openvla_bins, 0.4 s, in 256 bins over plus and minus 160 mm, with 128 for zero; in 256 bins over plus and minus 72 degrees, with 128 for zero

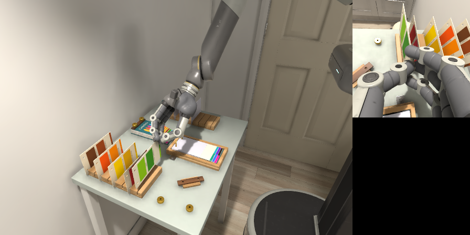R -52 67 765, -52 85 -6, -79 -46 41, 0, tips 0 -6 174, 30 -2 173, 0 13 179, -30 -1 173. Base. Camera 599, -1 -85 -53

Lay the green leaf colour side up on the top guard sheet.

151 119 134 107 146 130 0 128 128 128 128 128 128 128 127 127 128 128 128 128 128 128
